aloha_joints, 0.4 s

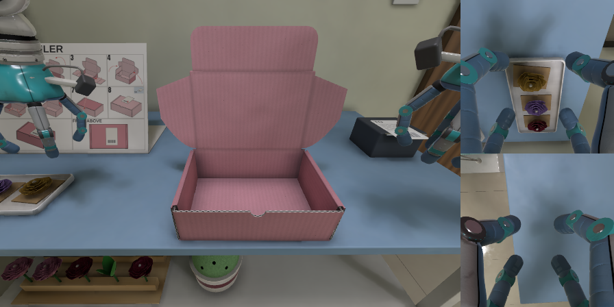R joints 49 68 -45 120 83 -88 105, 397 -280 155, 4 13 -99, 69 -72 -6, 45, tips 0 -29 123, 29 0 123, 0 29 123, -29 0 123. L joints 79 64 -86 101 -93 81 -81, 464 317 131, -2 15 -99, -71 -70 -10, 69, tips 0 41 123, 41 0 123, 0 -41 123, -41 0 123. Torso joints 455. Base. Head 0 32. Camera 166 0 290, 85 0 -53, 0 -100 0
[1.384, 1.113, -1.496, 1.764, -1.625, 1.415, -1.414, 0.55, 0.000, 0.041, 0.123, 0.041, 0.000, 0.123, 0.000, -0.041, 0.123, -0.041, 0.000, 0.123, 0.849, 1.190, -0.789, 2.101, 1.450, -1.536, 1.830, 0.35, 0.000, -0.029, 0.123, 0.029, 0.000, 0.123, 0.000, 0.029, 0.123, -0.029, 0.000, 0.123, 0.455, 0.000, 0.000, 0.000, -0.001, 0.557]

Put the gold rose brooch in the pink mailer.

[1.378, 1.236, -1.521, 1.728, -1.632, 1.387, -1.565, 0.56, 0.000, 0.042, 0.123, 0.042, 0.000, 0.123, 0.000, -0.041, 0.123, -0.042, 0.000, 0.123, 0.856, 1.191, -0.787, 2.101, 1.457, -1.543, 1.833, 0.36, 0.000, -0.029, 0.124, 0.029, 0.000, 0.124, 0.000, 0.029, 0.124, -0.029, 0.000, 0.124, 0.451, 0.000, 0.000, 0.000, 0.000, 0.557]
